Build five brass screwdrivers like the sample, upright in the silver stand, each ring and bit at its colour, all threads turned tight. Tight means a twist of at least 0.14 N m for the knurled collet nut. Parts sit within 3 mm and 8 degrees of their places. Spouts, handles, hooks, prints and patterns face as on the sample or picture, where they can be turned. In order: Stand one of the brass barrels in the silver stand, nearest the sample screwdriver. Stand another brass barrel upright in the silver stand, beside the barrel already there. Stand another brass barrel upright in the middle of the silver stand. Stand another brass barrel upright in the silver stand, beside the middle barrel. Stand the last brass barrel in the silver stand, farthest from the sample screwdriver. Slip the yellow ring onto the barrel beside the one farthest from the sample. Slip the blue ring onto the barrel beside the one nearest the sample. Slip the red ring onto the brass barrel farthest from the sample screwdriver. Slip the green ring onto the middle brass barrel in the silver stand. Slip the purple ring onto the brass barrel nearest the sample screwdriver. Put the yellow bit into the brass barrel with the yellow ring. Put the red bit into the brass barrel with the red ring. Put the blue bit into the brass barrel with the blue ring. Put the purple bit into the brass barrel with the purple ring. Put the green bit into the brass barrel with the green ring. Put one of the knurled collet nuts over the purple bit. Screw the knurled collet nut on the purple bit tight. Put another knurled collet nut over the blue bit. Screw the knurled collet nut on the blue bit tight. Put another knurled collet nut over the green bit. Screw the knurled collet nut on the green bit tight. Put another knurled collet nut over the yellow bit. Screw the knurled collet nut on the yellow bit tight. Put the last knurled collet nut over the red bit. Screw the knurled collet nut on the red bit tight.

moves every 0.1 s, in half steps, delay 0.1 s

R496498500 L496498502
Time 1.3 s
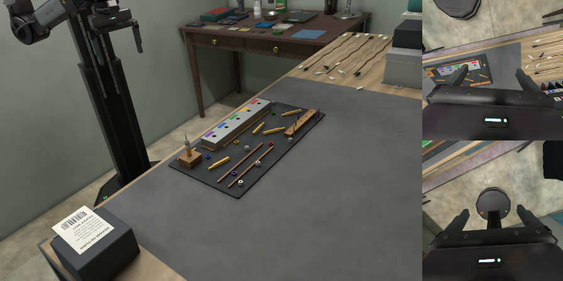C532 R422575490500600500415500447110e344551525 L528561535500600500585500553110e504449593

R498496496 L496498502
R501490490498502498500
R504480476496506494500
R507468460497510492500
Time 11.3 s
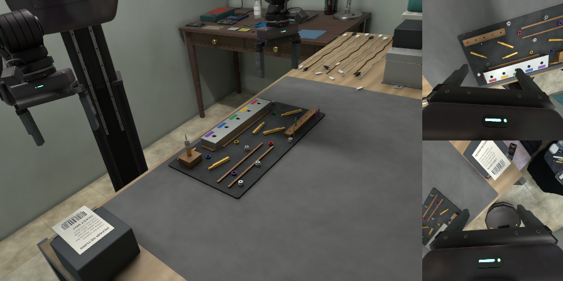C532 R412585398512599487402510484110e352576463 L535597478497599489410493457110e513493547

L471512488494556498500e504522494
L473510486494554498500e504520496
L475508486494550498500e504520494
L477508488496546498500e506518492
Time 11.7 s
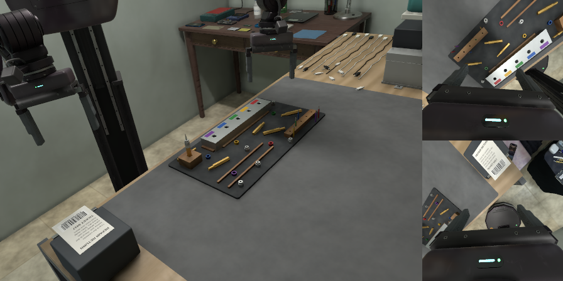C532 R412585398512599487402510484110e352576463 L529601475494599487400494500110e513498547

L479506489496544498500e506514494
L481506489496540498500e507512490
L480504493496536498500e505512492
L482502493496532496500e503510492
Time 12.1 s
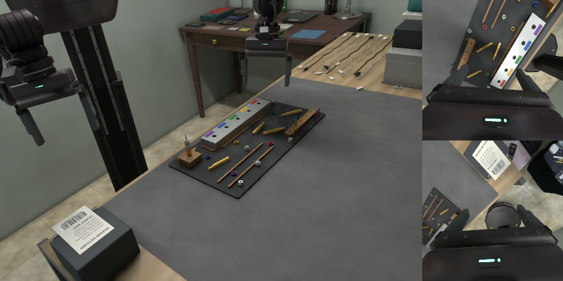C532 R412585398512599487402510484110e352576463 L525603472491599487406496533110e514501546

L486502493496526498500e504506494
L488502493496522498500e504506494
L490500495498518498500e504504494
L492500497498514498500e503506492
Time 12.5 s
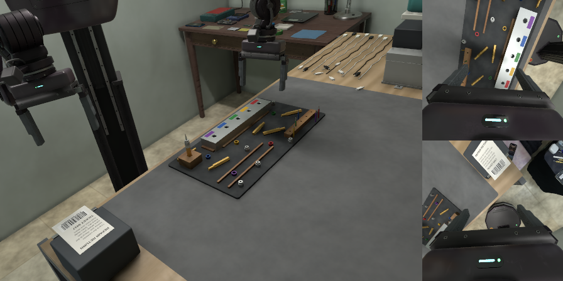C532 R412585398512599487402510484110e352576463 L522604470490599486416499554110e515502545

L494498500498508500500
L496498500500504500500
hold
hold
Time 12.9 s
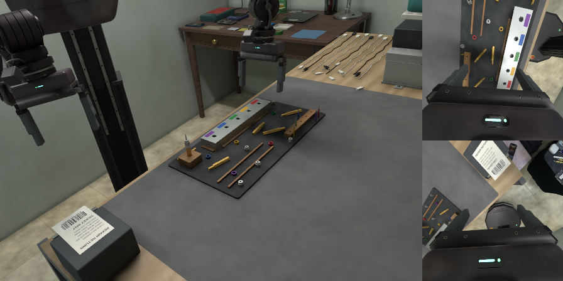C532 R412585398512599487402510484110e352576463 L521604470489598486419500559110e515503545

hold
hold
L496496504
hold
L496496504
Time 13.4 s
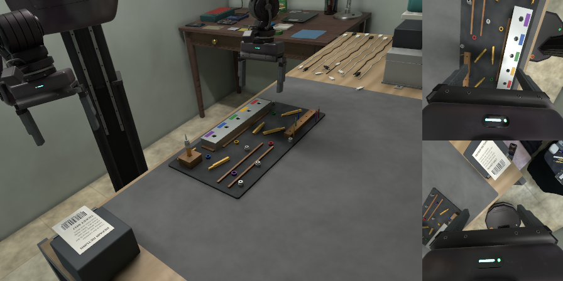C532 R412585398512599487402510484110e352576463 L521604470490599486419500559110e515503545

hold
hold
L498500500496500502500
L496500498492500505500
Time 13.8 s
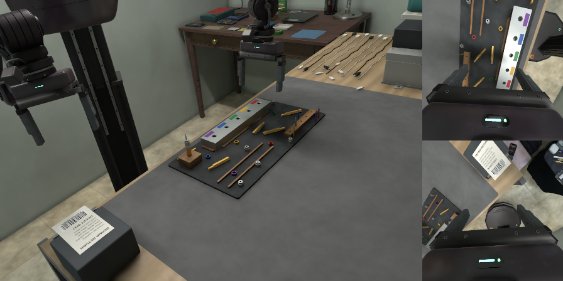C532 R412585398512599487402510484110e352576463 L521603470490599486419500559110e515503546

L494506498485500511500
L494516498479500515460
L494530498475500518460
L492542495471500520460
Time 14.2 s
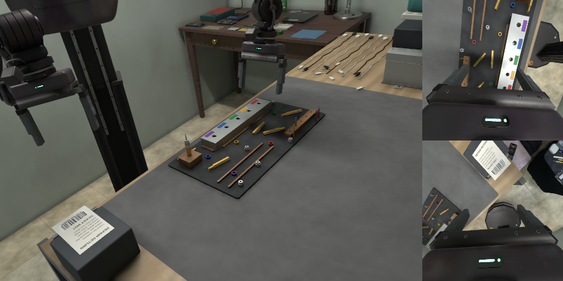C532 R412585398512599487402510484110e352576463 L520605469482595476419500559110e513502549

L494550494471500520500
L494554496473500518500
L494556496473498518460
L494552496471498518460
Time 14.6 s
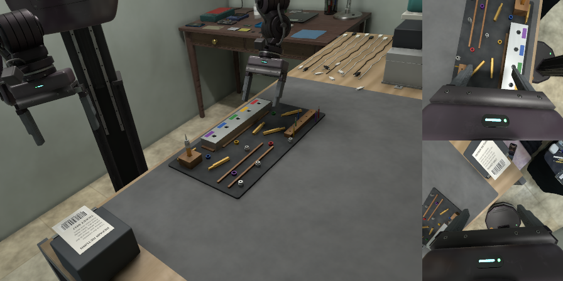C532 R412585398512599487402510484110e352576463 L519616468468584457419500559083e514503546

L494542496473500518460
L494530498477500517470
L494518500481500511500
L494506500488500507500
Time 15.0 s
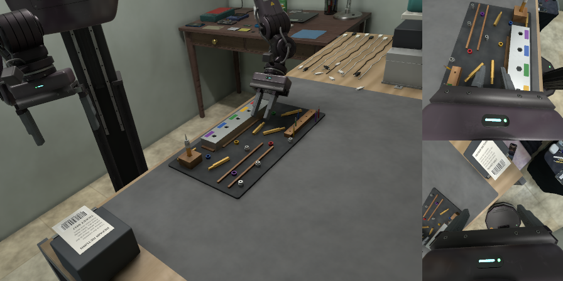C532 R412585398512599487402510484110e352576463 L519627467457569442419500559025e519508535

L496500500
hold
hold
hold
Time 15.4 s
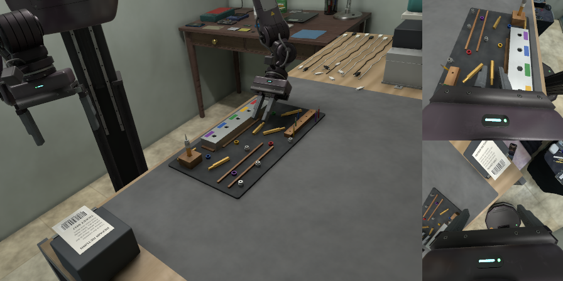C532 R412585398512599487402510484110e352576463 L518628467455564438419500559024e520511531

hold
L498504500500498500500
L498510500500496500500e499516492
L498518500498494500500
L498522502
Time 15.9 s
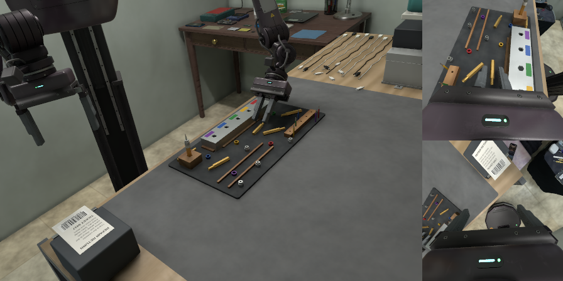C532 R412585398512599487402510484110e352576463 L518629467456564437418500558024e520512530

L498518498
L498512500
hold
hold
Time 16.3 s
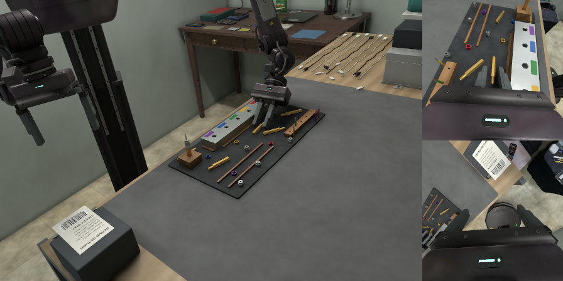C532 R412585398512599487402510484110e352576463 L518634467457564436417500556024e520516527

L498498500500498500476
hold
hold
hold
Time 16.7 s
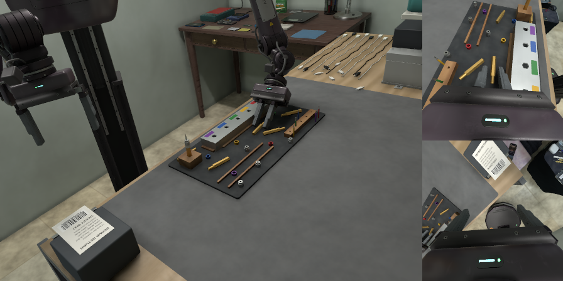C532 R412585398512599487402510484110e352576463 L518634467457564436417500556024e520516527

hold
hold
hold
hold
L496494502502500500500
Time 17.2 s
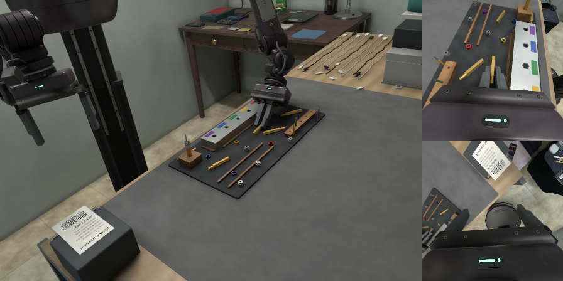C532 R412585398512599487402510484110e352576463 L518634467457564436417500556010e520516527

L496490502506498502500
L496486502511494509500
L494486502517490513500
L492488499521486517500
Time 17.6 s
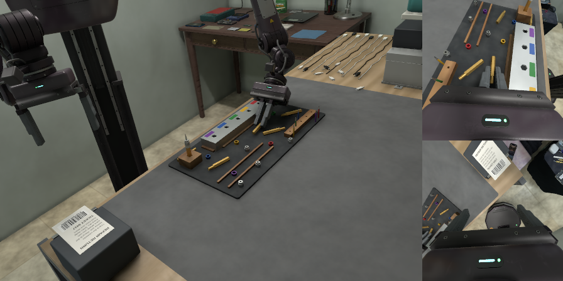C532 R412585398512599487402510484110e352576463 L518632467456565438416495554010e520514528

L490490499525484520500
L488490497525484518500
L486488495525484518500
L482486497527484518500
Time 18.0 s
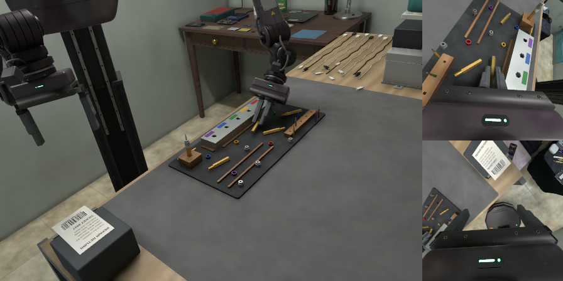C532 R412585398512599487402510484110e352576463 L516630466454570445412475541010e520511531

L480486495527482518500
L480486493525482516500
L478486493527482516500
L477484490527482516500
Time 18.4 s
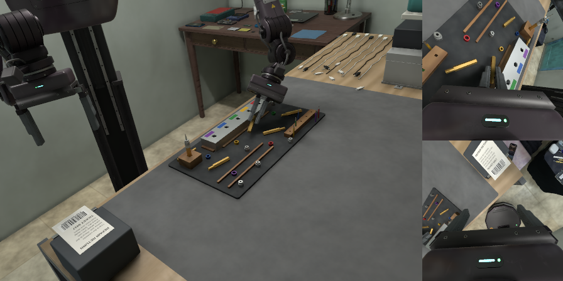C532 R412585398512599487402510484110e352576463 L513628465451574453413456522010e519509532

L477484490527482516500
L477484490527482514500
L473484490527482514500
L473482488527482512500
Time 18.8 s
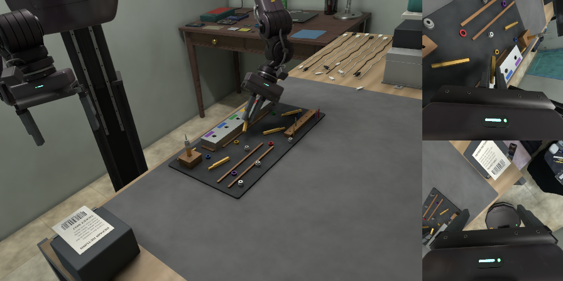C532 R412585398512599487402510484110e352576463 L508625463448577462417444499010e520509532

L473482488527482512500
L473484490527482512500
L473484488527480512500
L473486488527480510500
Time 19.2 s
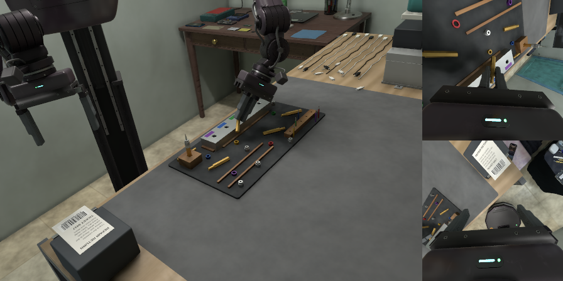C532 R412585398512599487402510484110e352576463 L503621460446579471425439475010e520509530

L473486490527482510500
L473486490527482510500
L473486488528480508500
L475488488530480508500
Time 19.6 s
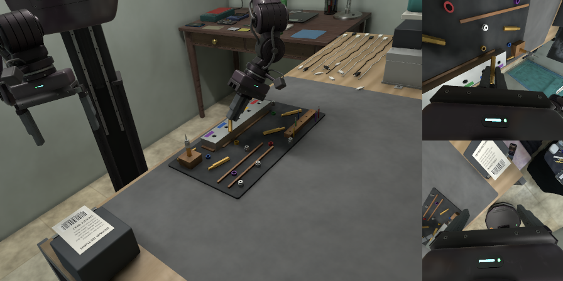C532 R412585398512599487402510484110e352576463 L497619458443580480435442451010e521510526

L475488490530480508500
L476490492530480506500
L476492492528482506500
L478494493528482506500
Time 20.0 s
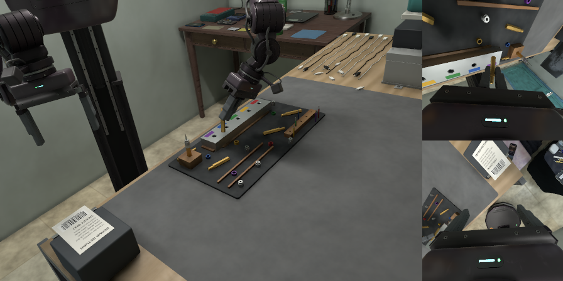C532 R412585398512599487402510484110e352576463 L492617455441580489448452429010e521511520

L480494495530480504500
L482496495530480504500
L484498495530480504500
L486500497530480502500
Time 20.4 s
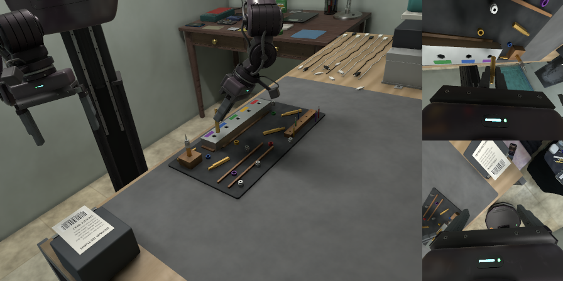C532 R412585398512599487402510484110e352576463 L488616453439579499461469414010e521513514

L488502499530482502500
L490504501528482502500
L492504501526484500500
L494504502520488499500
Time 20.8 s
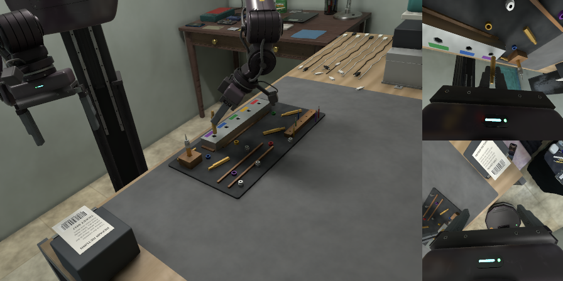C532 R412585398512599487402510484110e352576463 L486617453437578507475489404010e521515507

L496502502512492501500
L496500502506496500500
hold
L498498502
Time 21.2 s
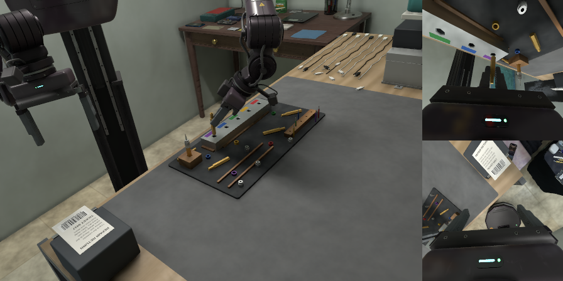C532 R412585398512599487402510484110e352576463 L485617453437577512482500402010e520517504

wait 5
L498500502
L496504504500500498500
L496508504
L498508502
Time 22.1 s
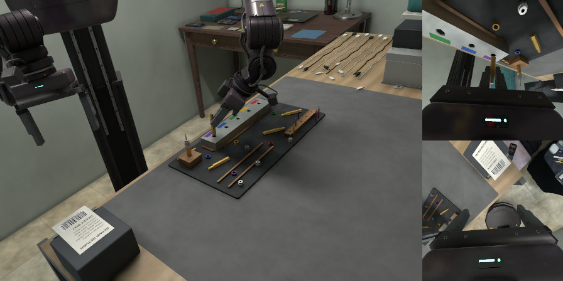C532 R412585398512599487402510484110e352576463 L485618453437577512482500402010e520517504

L498508502
L496508502
L498510502
L498510502
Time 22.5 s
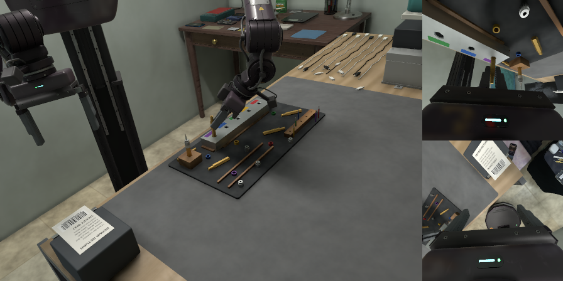C532 R412585398512599487402510484110e352576463 L485620453437577512482500402010e520518503

L498508500
L498508500
L498510502
L498508502
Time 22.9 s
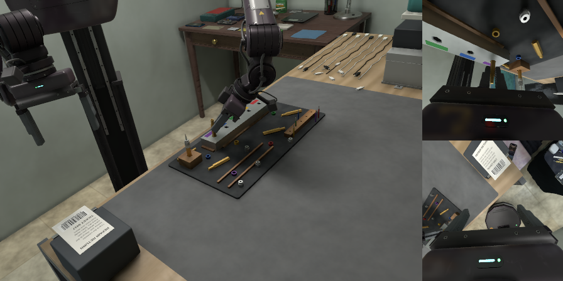C532 R412585398512599487402510484110e352576463 L485623453437577512481500402010e519519502

L498506502
L498504502
hold
hold
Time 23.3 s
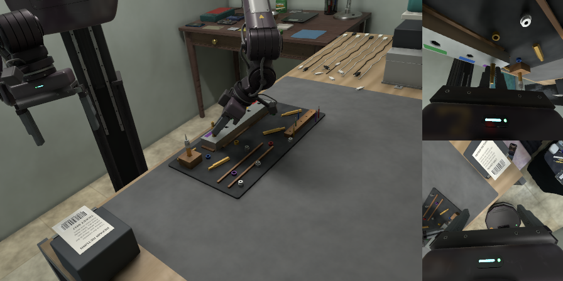C532 R412585398512599487402510484110e352576463 L485625453437577512482500402010e519520501

hold
L498498502500502500510
hold
hold
hold
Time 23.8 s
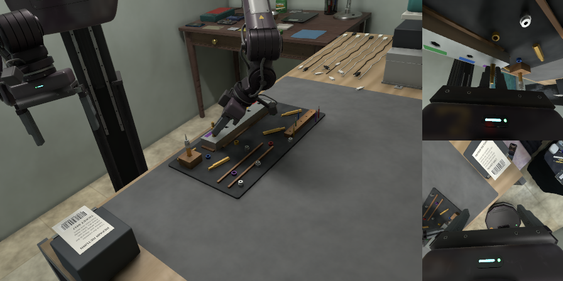C532 R412585398512599487402510484110e352576463 L485625453437577512481500402010e519520501

hold
hold
L498494500
L500488500498498498500
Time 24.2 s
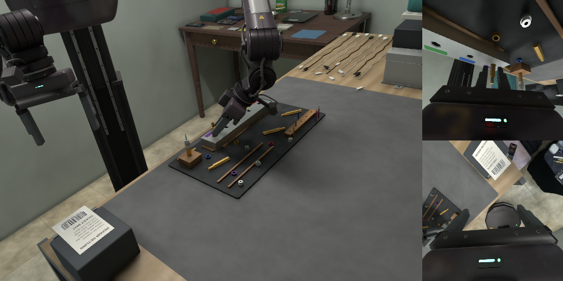C532 R412585398512599487402510484110e352576463 L485625453437577512481500402020e519520501

L510480501498494498500
L526476504500490498500
L544482507500486500500
L563494512500480500500
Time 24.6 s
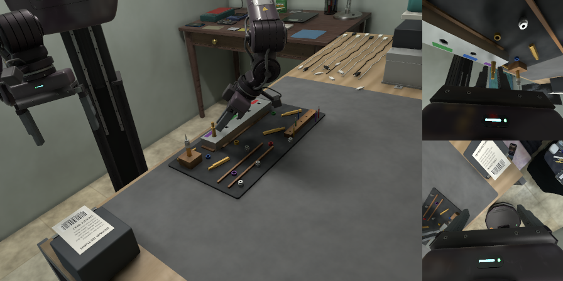C532 R412585398512599487402510484110e352576463 L490621453438578508486500401020e520518504

L577504515500478500500
L587510518500478498500
L589514520500480500500e497502488
L589516520500480500500
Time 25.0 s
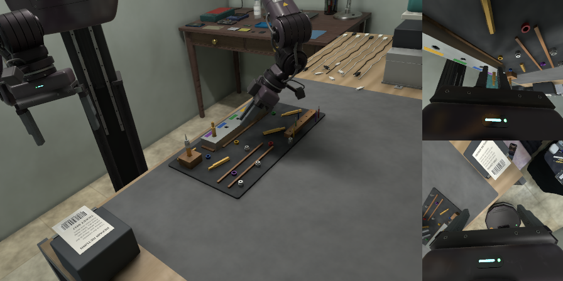C532 R412585398512599487402510484110e352576463 L508622457437578498503500400020e521517508

L583516515500480500500
L573518517500478502500
L553516511500480502500
L530510506500486500500
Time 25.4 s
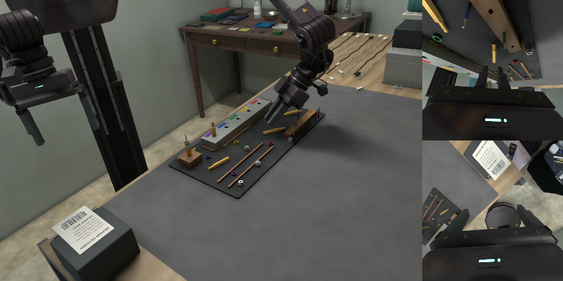C532 R412585398512599487402510484110e352576463 L526627460437577488519500402020e519520503

L512504505500492500500
L502500504
hold
hold
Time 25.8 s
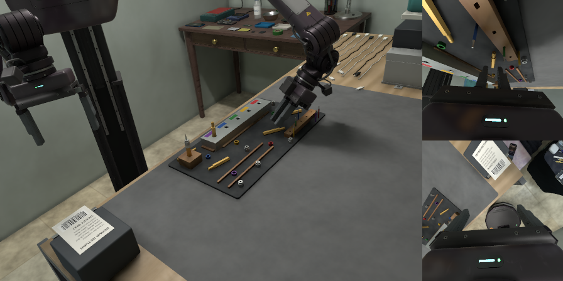C532 R412585398512599487402510484110e352576463 L529628460437576485524500403020e518523501

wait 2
L496504500500498498500
L494512500500496498500
L494518502498496500500
L494522502498496500500
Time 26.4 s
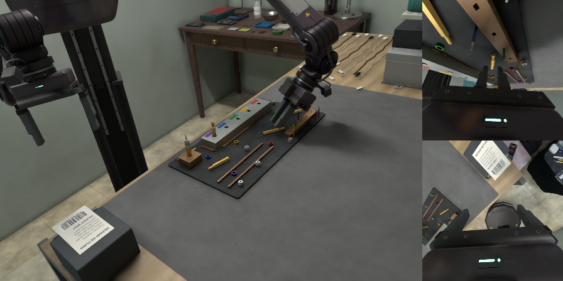C532 R412585398512599487402510484110e352576463 L529629460438577484525500403020e518524502

L496518502500498500500
L496512500
hold
L496500502
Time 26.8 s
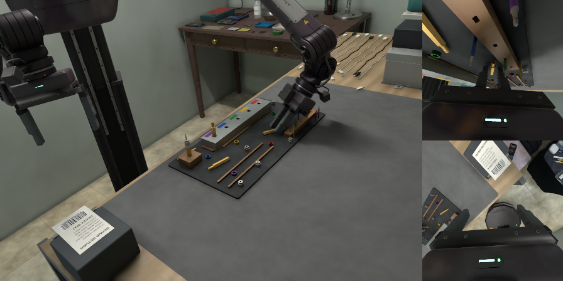C532 R412585398512599487402510484110e352576463 L529634460438577483527500404020e517527500

L498498502500500500480
hold
hold
L496498502
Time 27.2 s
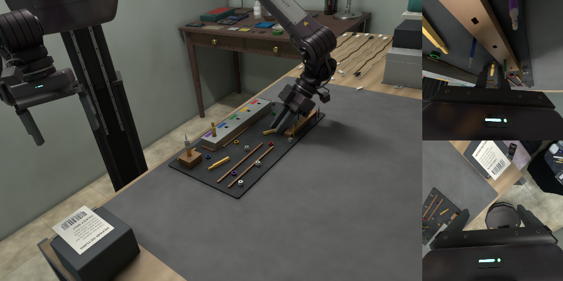C532 R412585398512599487402510484110e352576463 L529634460438577483527500404020e517527500

hold
hold
hold
hold
L496492502498500498500
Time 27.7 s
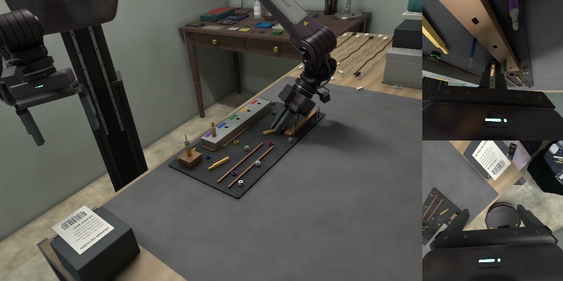C532 R412585398512599487402510484110e352576463 L529634460438577483527500404010e517527500

L496488502494502496500
L496482504489506491500
L494480502483512485500
L492480501479514481500
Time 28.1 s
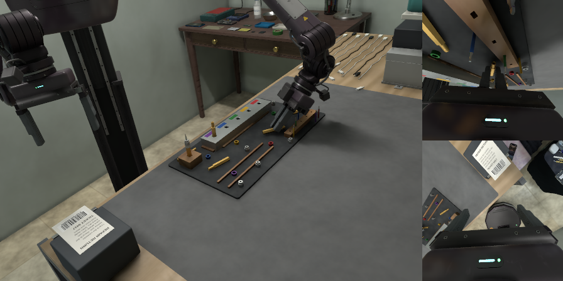C532 R412585398512599487402510484110e352576463 L528632460440578481524495403010e519524505

L488480501475514478500
L486480501475516478500
L484480501477516479500
L480482503479516477500
